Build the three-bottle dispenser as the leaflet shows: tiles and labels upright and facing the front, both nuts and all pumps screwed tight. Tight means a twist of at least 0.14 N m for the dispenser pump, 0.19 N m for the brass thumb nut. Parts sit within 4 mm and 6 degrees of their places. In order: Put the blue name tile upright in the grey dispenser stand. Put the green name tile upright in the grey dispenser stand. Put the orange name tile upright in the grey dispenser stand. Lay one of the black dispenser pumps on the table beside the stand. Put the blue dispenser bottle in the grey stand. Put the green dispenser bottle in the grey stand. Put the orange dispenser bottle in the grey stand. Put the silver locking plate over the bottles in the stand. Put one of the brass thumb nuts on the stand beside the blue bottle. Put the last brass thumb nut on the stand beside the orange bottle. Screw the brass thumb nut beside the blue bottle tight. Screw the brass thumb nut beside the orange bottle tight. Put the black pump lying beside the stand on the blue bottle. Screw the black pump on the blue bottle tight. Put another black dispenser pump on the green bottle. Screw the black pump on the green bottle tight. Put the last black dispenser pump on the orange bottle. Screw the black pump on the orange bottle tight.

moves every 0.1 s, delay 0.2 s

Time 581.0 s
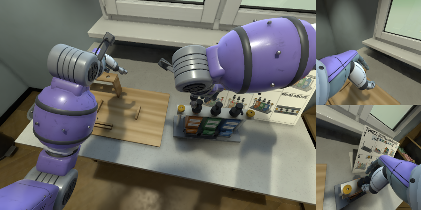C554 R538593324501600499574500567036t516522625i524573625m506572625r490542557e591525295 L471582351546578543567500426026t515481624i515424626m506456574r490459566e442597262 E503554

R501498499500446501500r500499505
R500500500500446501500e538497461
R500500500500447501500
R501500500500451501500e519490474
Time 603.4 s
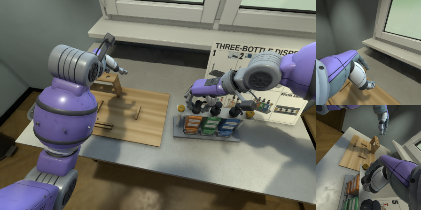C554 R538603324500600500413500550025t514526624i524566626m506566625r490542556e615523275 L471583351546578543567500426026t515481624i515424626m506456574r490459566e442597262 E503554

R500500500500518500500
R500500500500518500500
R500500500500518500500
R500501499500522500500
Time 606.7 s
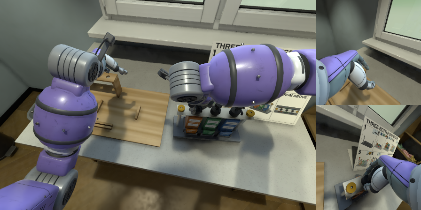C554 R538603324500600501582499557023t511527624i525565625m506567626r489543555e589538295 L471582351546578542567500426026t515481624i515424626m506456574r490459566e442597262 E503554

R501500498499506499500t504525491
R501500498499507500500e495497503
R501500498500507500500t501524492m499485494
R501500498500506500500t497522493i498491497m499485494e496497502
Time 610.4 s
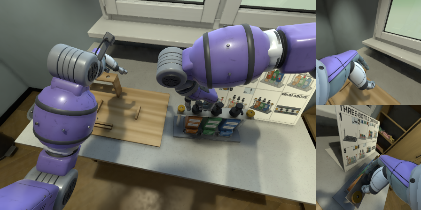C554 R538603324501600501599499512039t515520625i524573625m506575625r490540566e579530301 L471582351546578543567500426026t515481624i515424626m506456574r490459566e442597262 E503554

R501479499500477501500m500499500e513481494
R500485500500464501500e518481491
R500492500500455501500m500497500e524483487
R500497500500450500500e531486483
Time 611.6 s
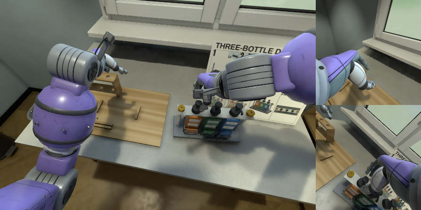C554 R538593323501600499484501599038t515520625i524573625m506573625r490540566e609514280 L471582351546578543567500426026t515481624i515424626m506456574r490459566e442597262 E503554

R500504503501479501500e506503494
R500506501499485501500e503508498
R500507500499487501500e502508499
R500515500500492500500e502514501
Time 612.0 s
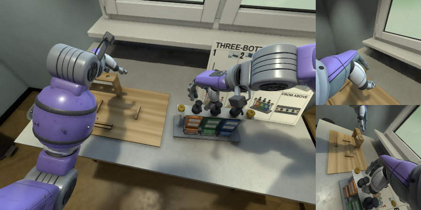C554 R539593323500600500436500577038t515520625i524573625m506573625r490540566e615513273 L471582350546578542567500426026t515481624i515424626m506456574r490459566e442597262 E503554

R500521500e502519502
R500520500e501518502
R501514500
R501508500
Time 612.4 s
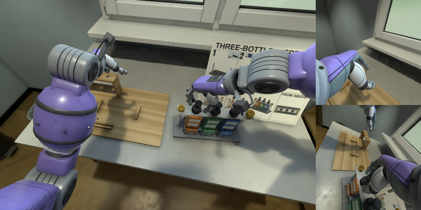C554 R538599323500600499427501568038t515520625i524573625m506573625r490540566e615519273 L471582351546578542567500426026t515481624i515424626m506456574r490459566e442597262 E503554

hold
hold
hold
Rt500506499i500496500m500496500
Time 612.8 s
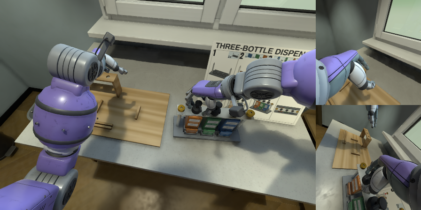C554 R539603323500600499427500568038t515520625i524573625m506573625r490540566e615523274 L471582351546578543567500426026t515481624i515424626m506456574r490459566e442597262 E503554

Rt500506499
Rt500505500i500496500m500496500
Rt500503500i500496500m500495500
Rt500503500i500496500m500501500
Rt500499500i500496500
R500500500500503500500t500504499i499499500m500497499
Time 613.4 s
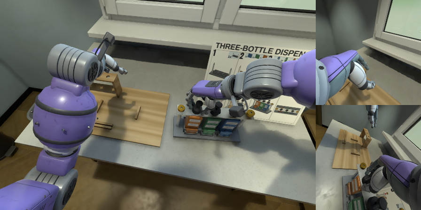C554 R539603323500600499427500569028t515526624i524568625m506569625r490540566e615522274 L471582351546578543567500426026t515481624i515424626m506456574r490459566e442597262 E503554

R500500500500510500500t501513497i499495499m500492498r500500497
R500501500500515500500t501514496m500492498
R500500500500517500500t502515496i499493498m500491498r500500497
R500500500500517500500t503516496i498492498m500490497r500500497
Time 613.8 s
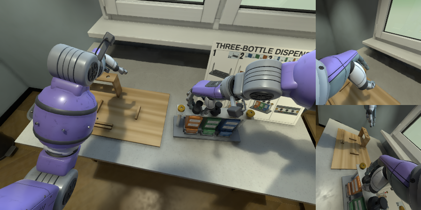C554 R539603323500600499432500573026t515527624i524567625m506569625r490540565e616524273 L471582351546578543567500426026t515481624i515424626m506456574r490459566e442597262 E503554

R500500500500517500500t504516495i498492497m500489496
R501500500500517500500t506519494i498491497m500488495r500500497
R501500500500517500500t508521493i498490497m499486495r500500497
R501500501500515500500t510521493e496502506
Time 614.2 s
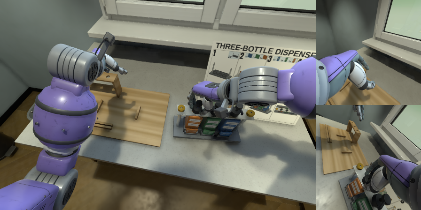C554 R538603323500600499451500587024t511529623i524566625m506569626r490540561e616528273 L471582351546578543567500426026t515481624i515424626m506456574r490459566e442597262 E503554

R501500500500496500500t512521493m499485494r500501497
Rt514521493i497489496
hold
R500500500r500501499
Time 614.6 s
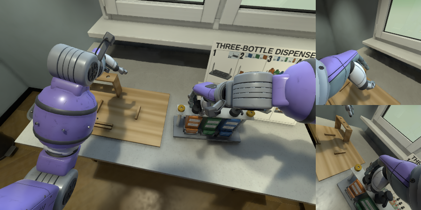C554 R538603323498600499462500592023t509530623i525566625m506570626r490541558e615530274 L471582351546578543567500426026t515481624i515424626m506456574r490459566e442597262 E503554

hold
Rt507513497i498493498m499491497
Rt501502500i500499500m500498500r500499500
Rt500499500i500501500m500501500
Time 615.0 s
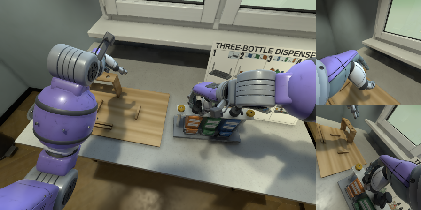C554 R538603323499600499458500591023t511530623i526566625m506570625r490542556e616529274 L471582351546578543567500426026t515481624i515424626m506456574r490459566e442597262 E503554

Rt500499500i500502500m500502500
Rt501498500i499502500m500502500
Rt501498500i500502500m500502500
Rt502494500i499504500m500503500r500500503
Rt503494500i499504500m500501499r500499505
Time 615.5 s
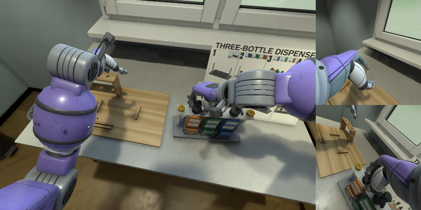C554 R538603323499600499458500591028t510527623i526569625m506572626r490541556e615529274 L471582351546578543567500426026t515481624i515424626m506456574r490459566e442597262 E503554

Rt503495501r500499506
Ri499501500m500499500r500499506
Rr500500505
Rt501500500
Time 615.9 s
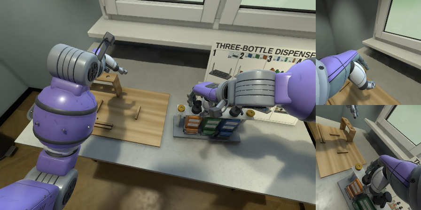C554 R538603323499600499459500591037t514521624i525573625m506573625r490540562e615529274 L471582351546578543567500426026t515481624i515424626m506456574r490459566e442597262 E503554

hold
hold
R500499500500496500500
R500497500500493500500
R500494500500489499500
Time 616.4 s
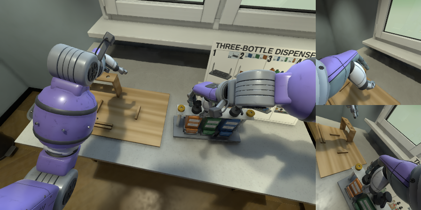C554 R538603323499600499459500591038t515521624i524573625m506573625r490540566e615529274 L471582351546578543567500426026t515481624i515424626m506456574r490459566e442597262 E503554

R500491500501485499500
R500485500501484500500
R502479500500486500500
R508475500500492500500
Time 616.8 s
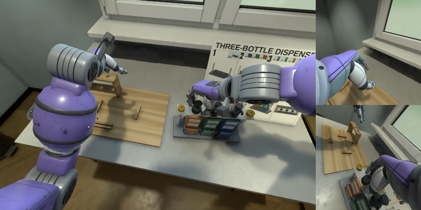C554 R538601323500600500445500583038t515521624i524573625m506573625r490540566e616526273 L471582351546578543567500426026t515481624i515424626m506456574r490459566e442597262 E503554

R516474501500497500500
R527477501499500500500
R537480501499502500500
R546484501500504500500
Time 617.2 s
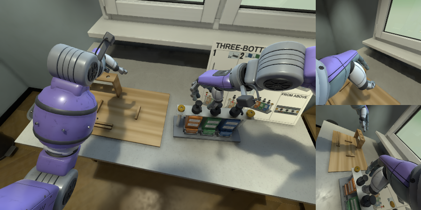C554 R542591323500600500434500575038t515521624i524573625m506573625r490540566e619520268 L471582351546578543567500426026t515481624i515424626m506456574r490459566e442597262 E503554

R550487502500505500500
R553490502500506500500
R553493502499506500500
R554496502499505500500
